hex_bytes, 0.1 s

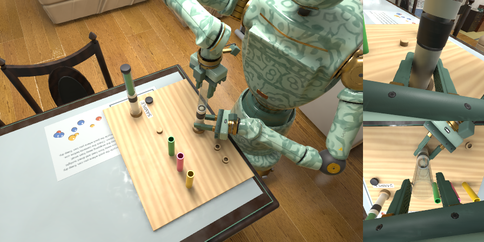R 88 592 504, 0 100 0, 65 0 -76, 42. L 82 784 505, -96 13 23, 24 1 97, 33. Base. Camera 1568, 2 84 54, 100 -2 0

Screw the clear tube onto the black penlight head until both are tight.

8067FE8057FF8008A6BC4800800800800800800C66800800800
